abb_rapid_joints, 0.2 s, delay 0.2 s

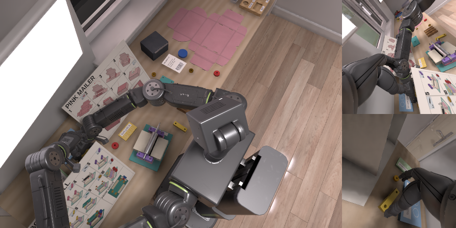R joints 82 -10 -103 51 101 -40 -24, 540 206 57, 6 -2 -100, 19 98 -1, 81, tips 13 -10 103, 20 89 104, 5 90 106, -8 34 56, -18 33 50. L joints 130 63 -113 106 128 -66 -31, 462 210 324, 0 0 -100, -35 94 1, 40, tips 12 -13 104, 20 -66 105, 6 -66 105, -8 -34 55, -18 -33 50. Torso joints 675. Base. Camera 83 235 1178, 19 -33 -92, -84 -54 2
T_ROB_R: MoveAbsJ [81.6,-10.4,-102.6,51.1,101.0,-40.3,-23.7], vmax, fine, tool0;
T_ROB_R: g_MoveTo 80.6;
T_ROB_R: Set_thumb [12.5,-10.4,102.9];
T_ROB_R: Set_index [19.6,88.8,104.0];
T_ROB_R: Set_middle [4.9,89.8,105.5];
T_ROB_R: Set_ring [-8.4,33.5,55.6];
T_ROB_R: Set_little [-18.1,32.7,49.7];
T_ROB_L: MoveAbsJ [130.4,62.7,-113.2,106.4,128.4,-65.6,-30.6], vmax, fine, tool0;
T_ROB_L: g_MoveTo 40.0;
T_ROB_L: Set_thumb [12.4,-13.2,104.2];
T_ROB_L: Set_index [20.3,-65.8,105.2];
T_ROB_L: Set_middle [5.5,-65.8,105.1];
T_ROB_L: Set_ring [-8.2,-33.9,55.3];
T_ROB_L: Set_little [-17.8,-32.7,50.1];
Set_torso [675.1];
Set_base [0.0,0.0,0.0];

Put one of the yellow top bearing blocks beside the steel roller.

T_ROB_R: MoveAbsJ [81.5,-10.9,-104.9,52.6,88.4,-36.9,-7.9], vmax, fine, tool0;
T_ROB_R: Set_thumb [12.5,-10.5,102.9];
T_ROB_R: Set_ring [-8.4,33.6,55.6];
T_ROB_R: Set_little [-17.9,32.6,49.5];
T_ROB_L: g_MoveTo 39.7;
T_ROB_L: Set_thumb [12.8,-12.5,104.2];
T_ROB_L: Set_index [20.3,-65.9,105.2];
T_ROB_L: Set_middle [5.5,-65.9,105.1];
T_ROB_L: Set_ring [-8.2,-34.0,55.1];
T_ROB_L: Set_little [-17.6,-32.7,50.3];
Set_base [0.0,-0.1,0.0];
